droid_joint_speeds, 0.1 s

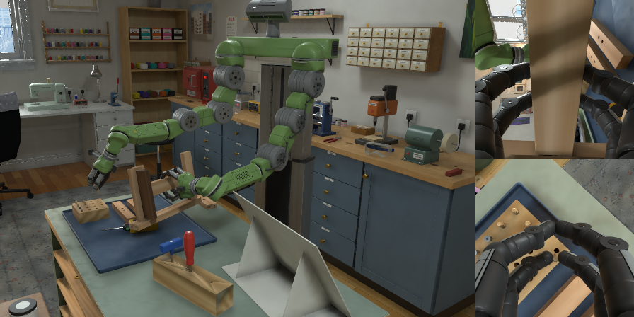R joints 20 19 52 19 134 81 -63, 632 -497 120, 21 -46 -87, -91 -41 0, 0, tips 19 -5 146, 18 7 146, -18 11 146, -18 -10 146. L joints -9 31 -3 59 -130 101 57, 561 -133 187, -6 -98 -16, -1 16 -99, 42, tips 18 31 144, 18 -27 144, -18 -27 144, -18 31 145. Torso joints 795. Base. Camera 1688 1002 747, -78 -56 -28, -58 81 2

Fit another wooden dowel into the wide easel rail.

[-0.19, -0.13, 0.49, 0.02, -0.13, 0.56, -0.24, 1.00, 0.000, 0.000, 0.000, 0.000, 0.009, -0.003, 0.000, 0.000, 0.000, 0.000, 0.000, 0.000, 0.00, 0.00, 0.00, 0.00, 0.00, 0.00, 0.00, 0.78, 0.000, 0.000, 0.000, 0.000, 0.000, 0.000, 0.000, 0.000, 0.000, 0.000, 0.000, 0.000, 0.000, 0.000, 0.000, 0.00]
